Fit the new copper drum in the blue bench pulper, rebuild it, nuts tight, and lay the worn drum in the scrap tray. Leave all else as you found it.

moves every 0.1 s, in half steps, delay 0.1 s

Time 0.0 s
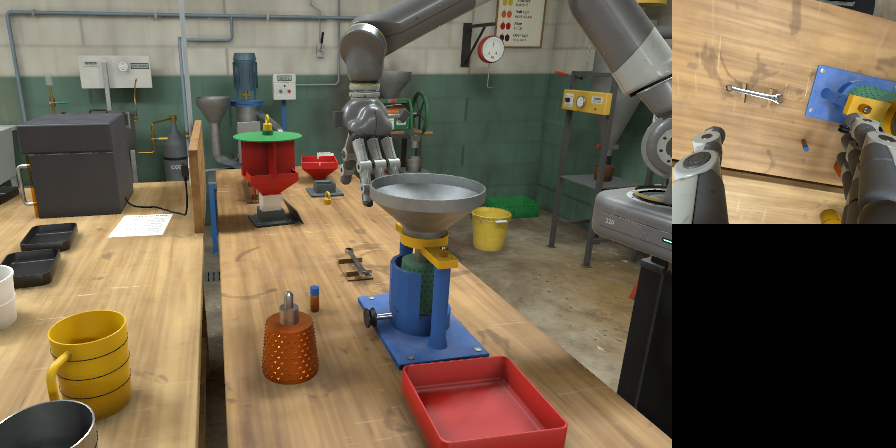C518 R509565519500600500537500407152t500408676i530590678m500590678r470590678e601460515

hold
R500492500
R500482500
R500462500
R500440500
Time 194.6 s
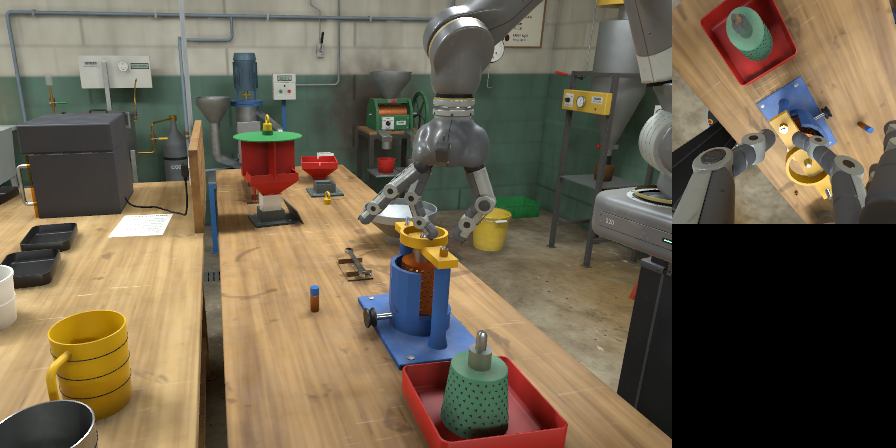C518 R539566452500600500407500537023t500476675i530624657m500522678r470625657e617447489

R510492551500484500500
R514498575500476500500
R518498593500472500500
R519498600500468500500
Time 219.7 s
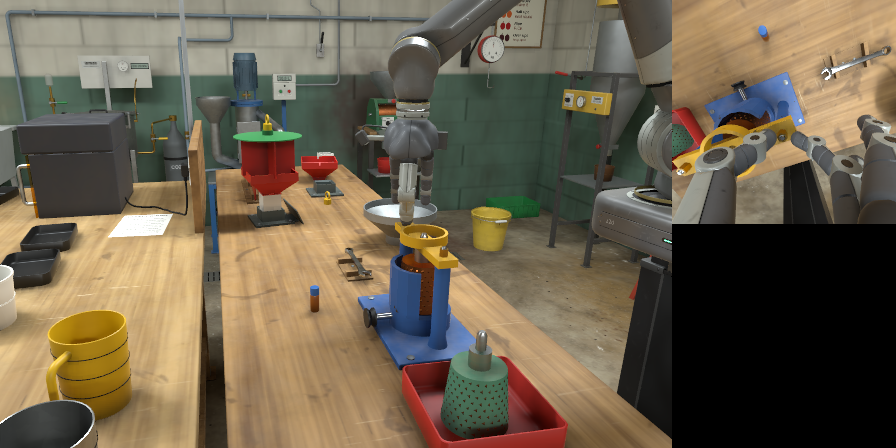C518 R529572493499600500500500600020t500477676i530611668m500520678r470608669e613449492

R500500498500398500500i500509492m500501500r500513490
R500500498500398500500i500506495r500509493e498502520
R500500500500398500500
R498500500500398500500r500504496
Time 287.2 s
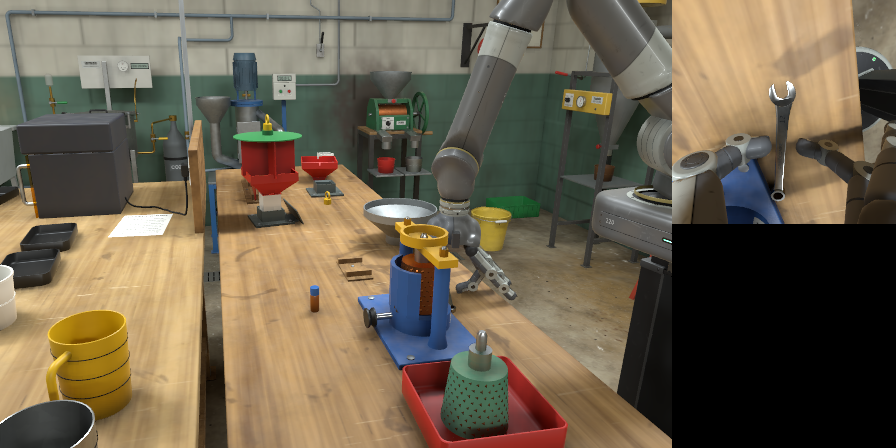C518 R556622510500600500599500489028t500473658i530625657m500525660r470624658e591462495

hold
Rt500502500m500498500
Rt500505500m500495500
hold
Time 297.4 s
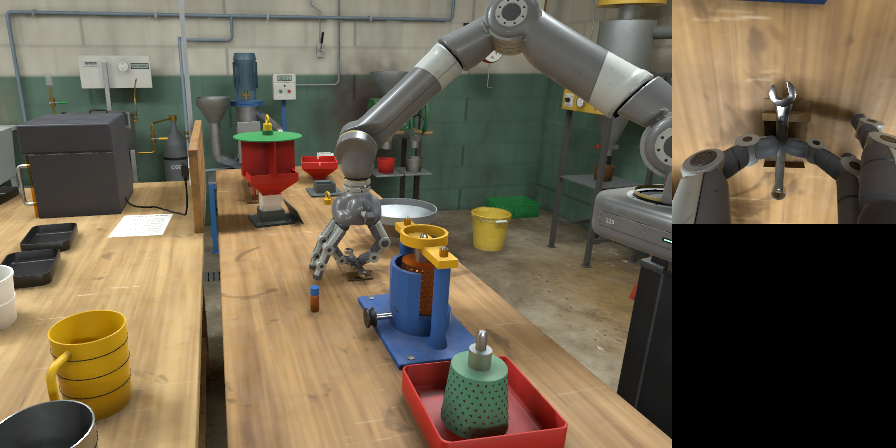C518 R507617538500600500402500479005t500482658i530596676m500511660r470595677e584486534

Rt500498500m500501500
Rt500497500m500503500
Rt500495500m500505500
Rt500492500i500508496m500511500r500509496
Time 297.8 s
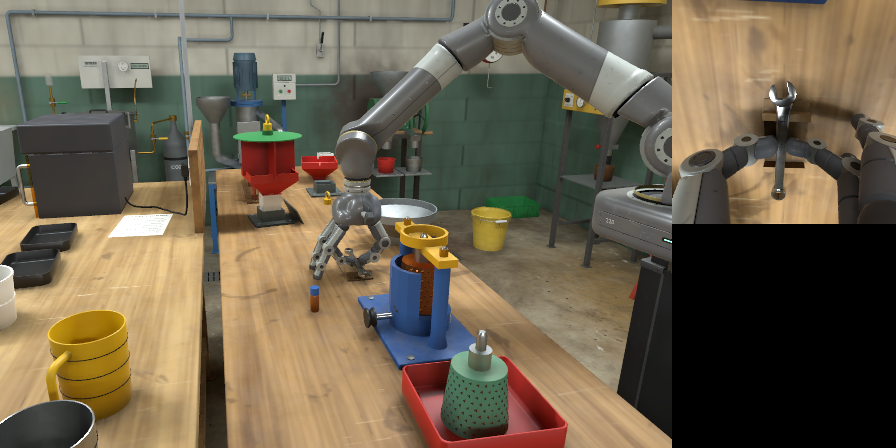C518 R507618538500600500402500479011t500480658i530596676m500513660r470595677e584486534

Rt500493500i500517490m500511500r500517491
Ri500517490r500517490
Ri500516489r500514491
Rt500499500i500513490r500512491
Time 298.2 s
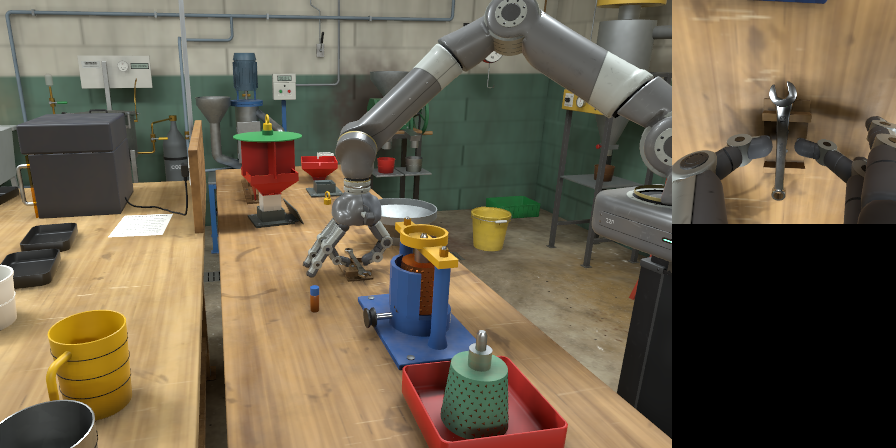C518 R507618538500600500402500479027t500473658i530612667m500524660r470611668e584486534

Ri500510492r500510491
Rr500506495
R500496500r500505496
R500488500i500501499
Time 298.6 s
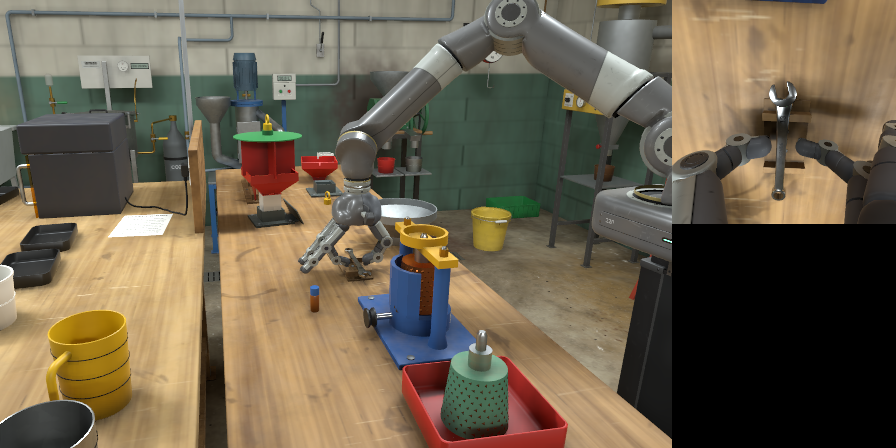C518 R507617538500600500402500479028t500473658i530624657m500524660r470621660e584486534

R500474498r500504496e512488501
R500458498r500503497e516480500
R502458500r500503497
R502470500i500502498r500504496
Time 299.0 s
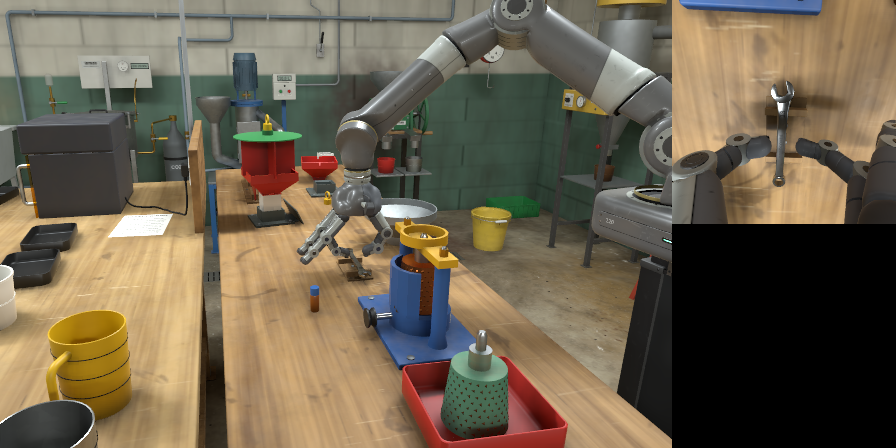C518 R507611538500600500402500479028t500473658i530623658m500524660r470622660e586483534

R500484500
hold
R500498500r500503497
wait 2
Rt500497503m500504503
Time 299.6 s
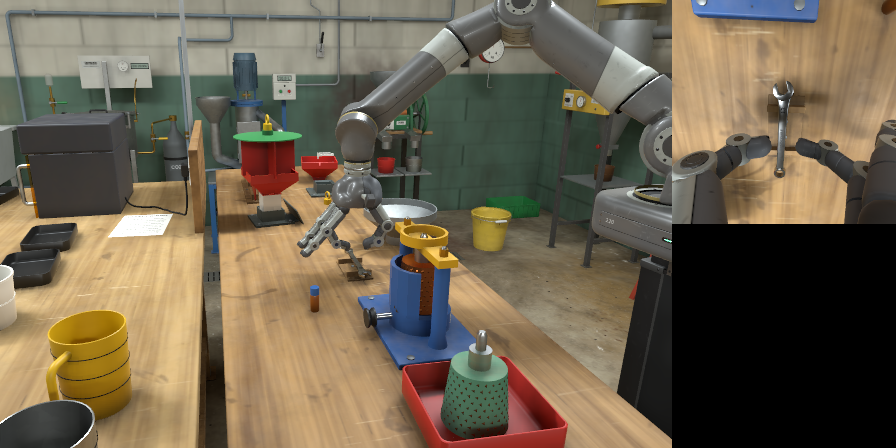C518 R507608538500600500402500479028t500473658i530623659m500524660r470621660e587481534

Rt500476512m500525512r500505496
Rt500443512i500499499m500555515r500502497
Rt500422499i500497501m500574502r500499499
Rt500431488i500498500m500559493r500500499
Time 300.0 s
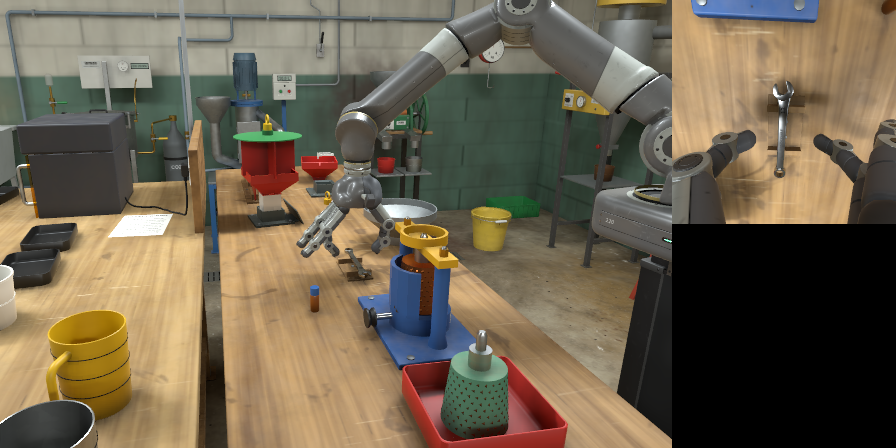C518 R507608538500600500402500479128t500425673i530619662m500576676r470622659e587481534

Rt500457485i500501498m500537487r500497501
Ri500499499m500520489
Rt500493495i500499499m500512492
Rt500497497i500505494
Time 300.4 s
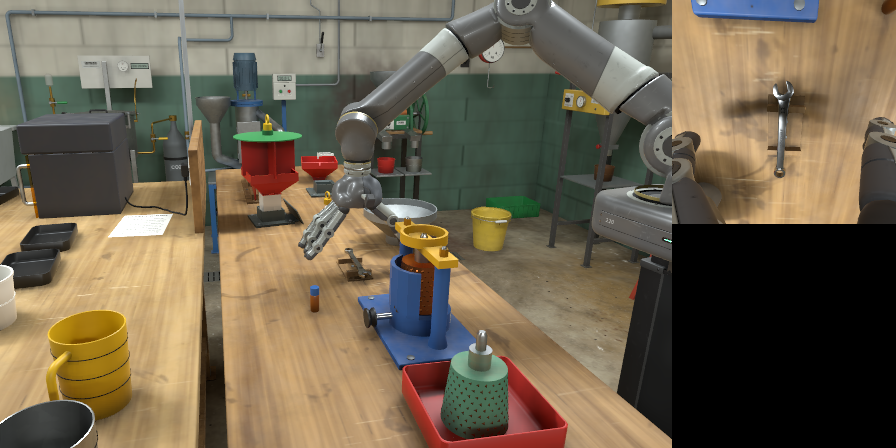C518 R507608538500600500402500479152t500384659i530613667m500614663r470619660e587481534

Rt500497497m500503498
hold
R500492502
R503480506500502500500
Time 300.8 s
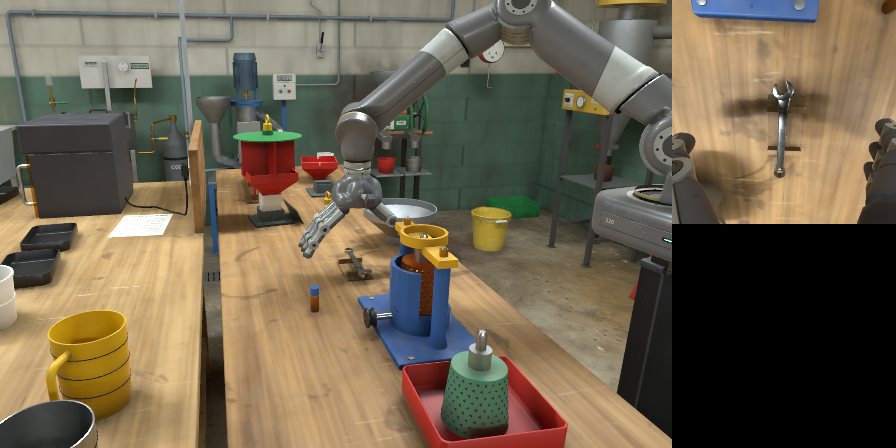C518 R507608538500600500402500479152t500381656i530618661m500618661r470618660e587481534

R512472521500506500500
R524470538500510500500
R535470559500516500500
R545468576500522500500
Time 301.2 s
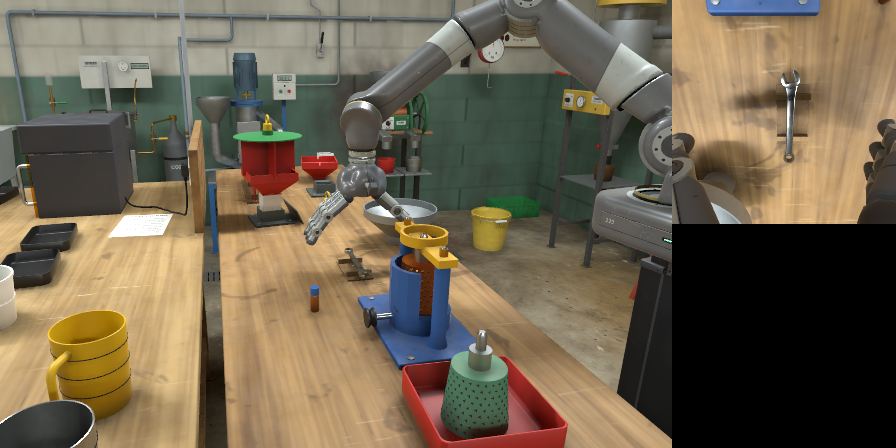C518 R512601546500600500401500487152t500381656i530619660m500618660r470618660e593476535

R549466583500524500500
R550466585500522500500
R550468585500524498500e543486521
R550468585500524498500
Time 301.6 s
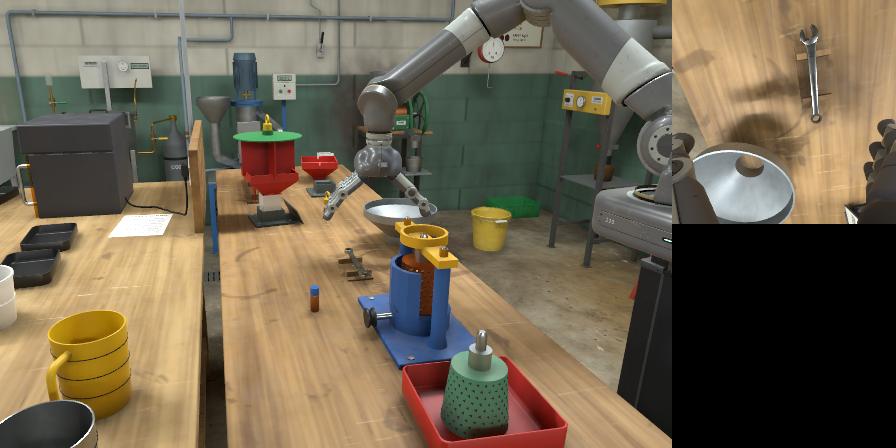C518 R521594562499600500400499502152t500381656i530619660m500618660r470618660e600472538

R550466585500524500500
R550464585500524500500
R547468577500522500500
R540476566500518500500
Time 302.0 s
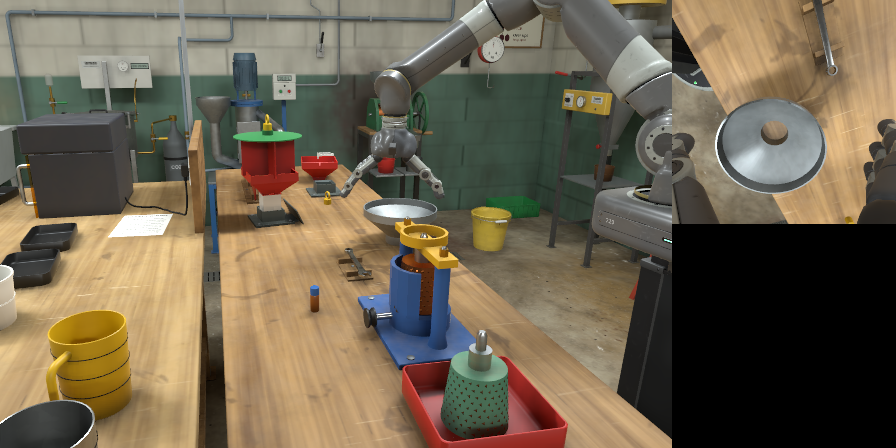C518 R532587581499600500402499521152t500381656i530619660m500618660r470618660e609470542

R528482549500512498500
R517488530500508498500
R508494513
hold
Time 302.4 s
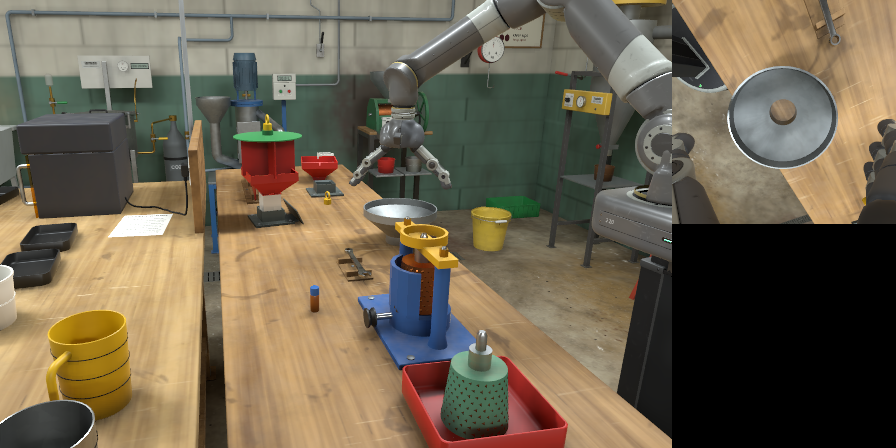C518 R538583591500600500404500530152t500381656i530619660m500618660r470618660e612469544

hold
hold
hold
R500510500
R500524500
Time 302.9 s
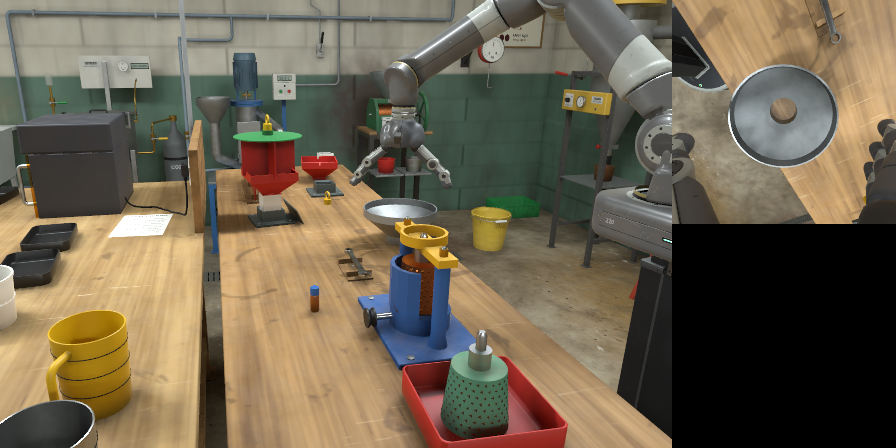C518 R538584591500600500404500529152t500381656i530619660m500618660r470618660e612470544

R500544500
R500558500e492524519
R500560498e492524521
R500554500e490522517
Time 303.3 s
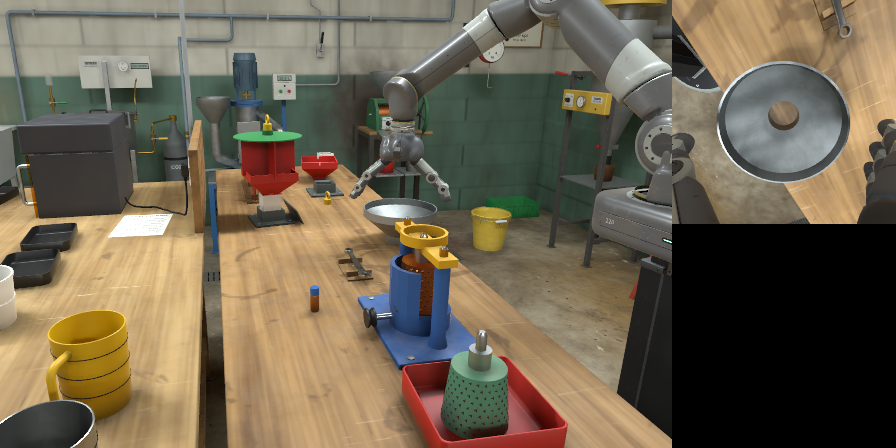C518 R538595591500600500404500529152t500381656i530619660m500618660r470618660e610474548

R500540500e491516511
R502528500e495512507
R500512500e498504502
R500504498
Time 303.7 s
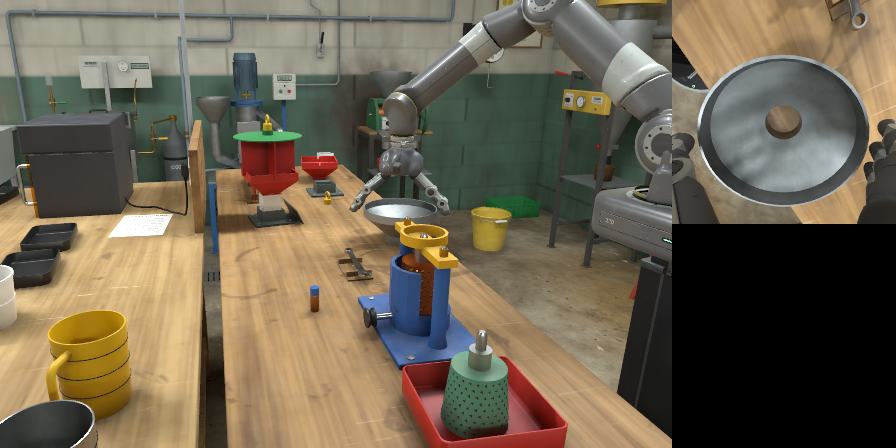C518 R538602591500600500404500529152t500381656i530619660m500618660r470618660e609477549

hold
Rt500504504i500495503m500495503r500495503
Rt500505505i500494503m500494503r500494503
Rm500494503r500494503
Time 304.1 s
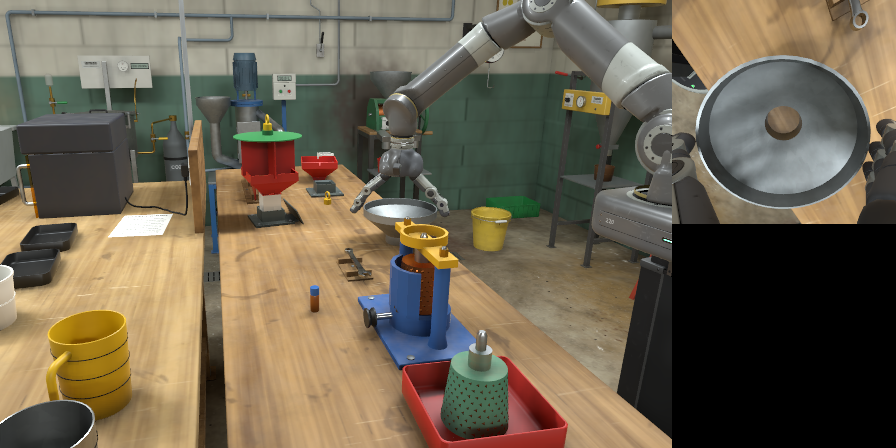C518 R538602591500600500404500529152t500383658i530615662m500614663r470615662e608477549

Rt500505504i500495502m500495503r500495503
Rt500505504i500495503m500495504r500495504
Rt500504504i500495504m500495504r500495504
Rt500504503i500496504m500495504r500494504
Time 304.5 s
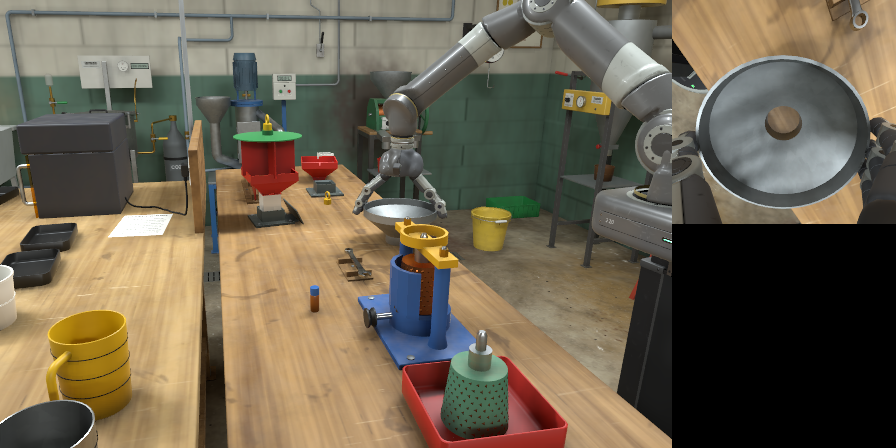C518 R538602591500600500404500529152t500387662i530610665m500609666r470609666e608477549

Rt500499499i500495504m500499500r500494504
Ri500494505r500495504
Ri500494504m500500499r500496503
Ri500499501r500501500
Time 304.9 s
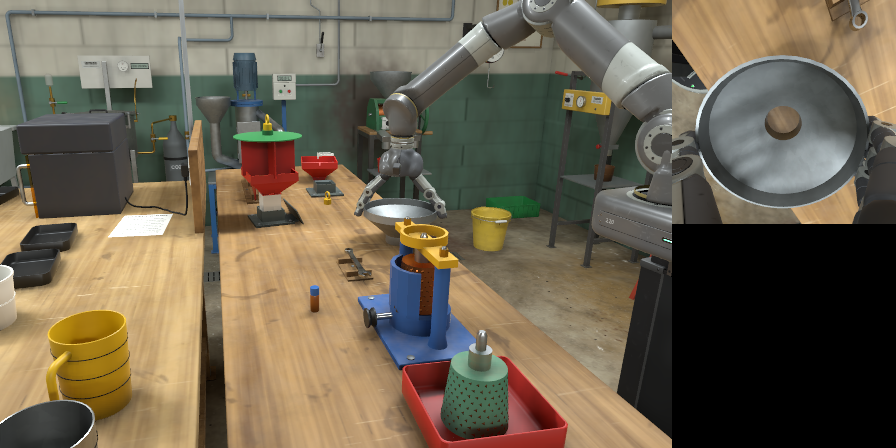C518 R538602591500600500404500529152t500386661i530604670m500608666r470604670e609477549

Rt500507505i500497501m500497502r500498501
Rt500515509i500494502m500493504r500494502
Rt500520511i500491503m500490505r500490504
Ri500492504
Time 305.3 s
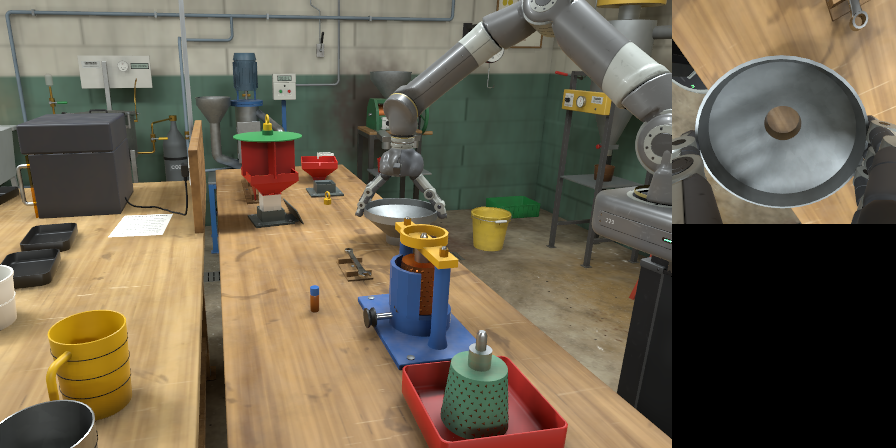C518 R538602591500600500404500529152t500390663i530603670m500606667r470602670e608477549

Ri500492504m500491505r500491504
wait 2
R502492500
R502482498
R499462492
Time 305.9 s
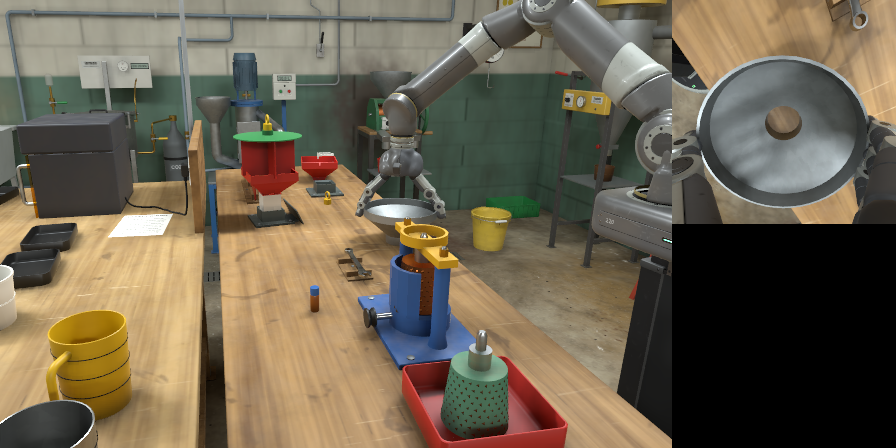C518 R538601591500600500404501529152t500390664i530603670m500606667r470602670e609476549

R498446484502496502500
R498436464502490500500
R498438446500486500500t500515508r500490505
R496446426500480500500
